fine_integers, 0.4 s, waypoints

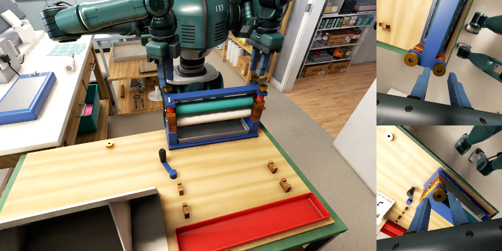R 373 -194 247, 0 0 -100, -79 61 0, 33. L 387 105 248, 0 0 -100, -99 -11 0, 33. Base. Camera 934 -265 548, -73 18 -66, 25 97 -1
37263,-19411,24731,-13888,28158,16,3301,38714,10510,24839,-23402,20953,12,3300,0,0,0

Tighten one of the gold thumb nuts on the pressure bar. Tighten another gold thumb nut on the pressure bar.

37253,-19414,23650,-14169,27977,-84,3301,38719,10504,23765,-23401,20952,14,3300,1,3,1
